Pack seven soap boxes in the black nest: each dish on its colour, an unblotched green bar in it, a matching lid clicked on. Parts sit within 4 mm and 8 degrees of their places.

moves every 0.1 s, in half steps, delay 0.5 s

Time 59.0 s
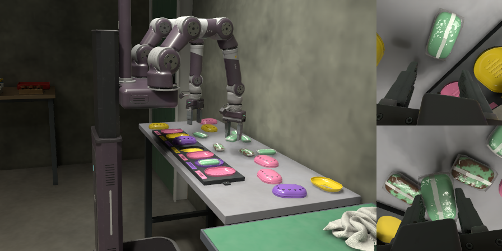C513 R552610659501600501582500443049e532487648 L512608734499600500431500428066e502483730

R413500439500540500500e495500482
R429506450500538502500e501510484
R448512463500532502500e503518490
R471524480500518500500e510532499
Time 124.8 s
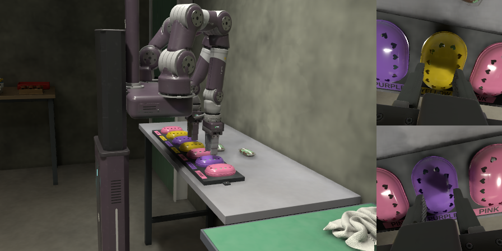C513 R526610607500600500534500406046e527483608 L507609663500600500533500406061e524485663

R571482428 L512478591
R570468430498502500500 L512468591
R566462436 L511466581
R560464444 L510468571
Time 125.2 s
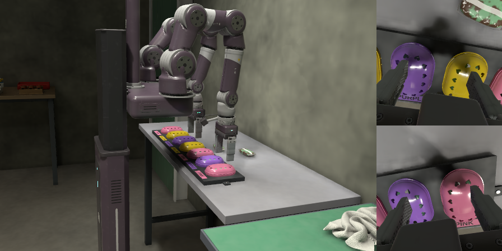C513 R539610595499600501534501406094e538483593 L510609679500600499533499406094e520484683

R551470451 L510472561
R540480462 L507480549502500500500
R528490472 L506490534
R517496477 L504494528
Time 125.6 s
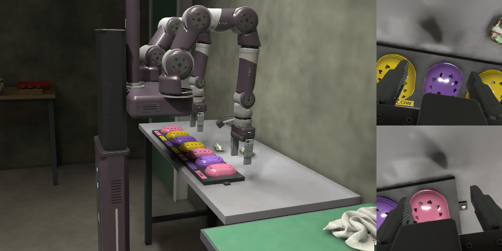C513 R554606578500600500533500406094e548478576 L513605699500600499533499406094e510478699

Re543492493 L503496516
R500500494
Re542492501 L498498500
Re540492500
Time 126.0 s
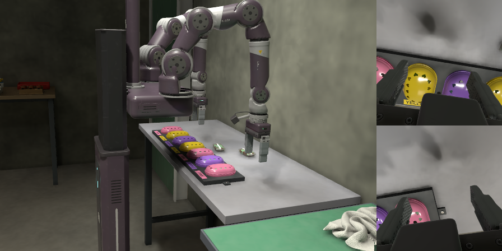C513 R563601570500600501533501406094e548476570 L514600710500600500533500406094e507475703

Re540492502
hold
hold
hold
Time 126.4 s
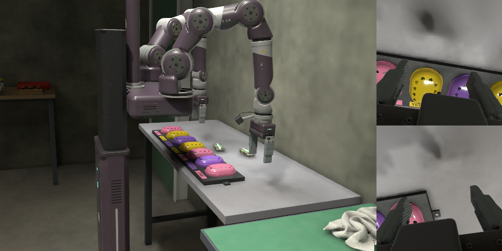C513 R566601567500600500533501406094e549476568 L515600713500600500533500406094e506475705

hold
hold
hold
hold
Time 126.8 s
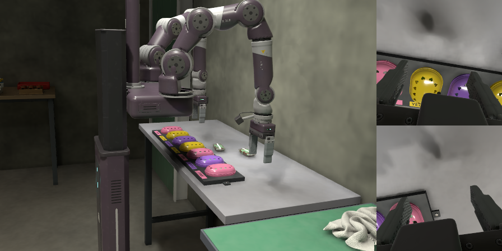C513 R566601567500600500533500406094e549476568 L515600713500600500533500406094e505475705

hold
hold
hold
hold
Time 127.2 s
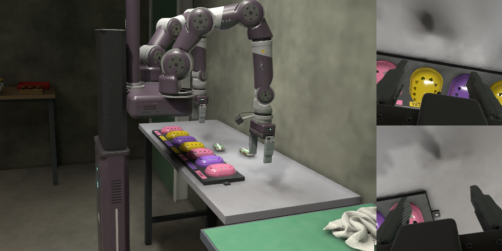C513 R566601567500600500533500406094e549476568 L515600713500600500533500406094e505475705

done
